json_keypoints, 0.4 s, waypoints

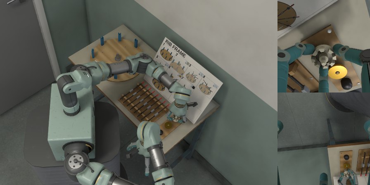R 327 -132 225, 0 0 -100, 0 100 0, 142, tips 0 -82 147, 71 41 147, -71 41 147. L 541 156 36, 0 0 -100, 60 -80 0, 36, tips 0 26 146, 22 -14 146, -22 -13 146. Base. Camera 189 -698 1592, 9 55 -83, 100 -9 4
{"right": {"points": [327.3, -132.1, 345.2, 327.0, -213.3, 225.3, 327.1, -51.2, 225.1], "thumb": [0.0, -81.8, 146.7], "index": [70.7, 40.8, 146.7], "middle": [-70.7, 40.8, 146.7]}, "left": {"points": [540.4, 157.0, 155.9, 557.5, 134.1, 36.0, 523.6, 178.9, 35.8], "thumb": [0.0, 26.4, 145.7], "index": [22.3, -13.7, 145.8], "middle": [-22.2, -12.9, 145.6]}, "base": [0.0, 0.0, 0.000]}

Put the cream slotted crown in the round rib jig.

{"right": {"points": [327.6, -132.7, 344.9, 327.5, -213.9, 225.0, 327.6, -51.8, 224.8]}, "left": {"points": [528.8, 174.8, 191.8, 541.6, 157.5, 71.9, 516.2, 191.2, 71.8], "thumb": [0.0, 14.7, 141.2], "index": [7.6, -4.8, 139.0], "middle": [-7.5, -4.6, 139.0]}, "base": [0.1, -0.1, 0.000]}
